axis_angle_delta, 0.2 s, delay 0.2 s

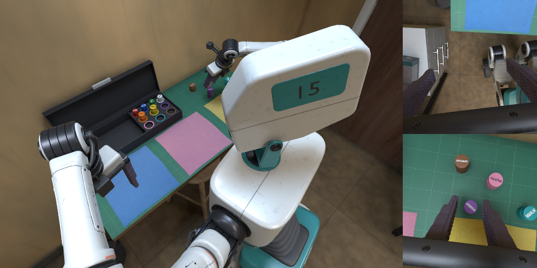R 507 -384 875, 42 -7 -90, -18 -98 0, 43. L 304 317 1068, 0 0 -100, 0 -100 0, 128. Base. Camera -20 366 1646, 38 -48 -79, -80 -60 -2

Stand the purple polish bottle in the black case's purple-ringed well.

right position: -0.1 -0.3 -4.6; rotation: -0.72 0.58 -0.39 0.5
left position: 0.0 0.0 0.0; rotation: 0.96 0.26 -0.06 0.1
base: 0.0 0.0 0.0
